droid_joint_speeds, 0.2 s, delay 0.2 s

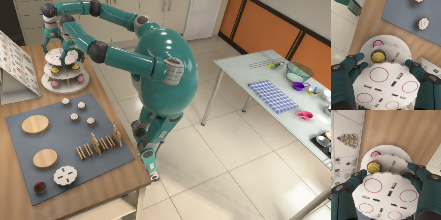R joints 88 65 -58 83 -89 99 8, 545 -289 170, 3 1 -100, -87 -50 -3, 88, tips 0 -52 146, 12 56 147, -12 51 147. L joints 116 9 -77 58 -80 91 107, 459 -153 168, 3 2 -100, 83 56 3, 89, tips 0 53 146, 12 -56 147, -12 -50 147. Torso joints 468. Base. Camera 450 1080 981, -32 -65 -69, -94 32 13

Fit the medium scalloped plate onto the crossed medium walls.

[0.00, 0.00, 0.00, -0.02, 0.00, 0.00, -0.01, 0.30, 0.000, -0.034, 0.000, 0.000, 0.000, 0.000, 0.000, 0.035, 0.000, 0.00, 0.01, 0.00, 0.03, 0.00, 0.00, 0.02, 0.29, 0.000, 0.031, -0.004, 0.000, 0.000, 0.000, 0.000, -0.036, -0.007, 0.000, 0.000, 0.000, 0.00]
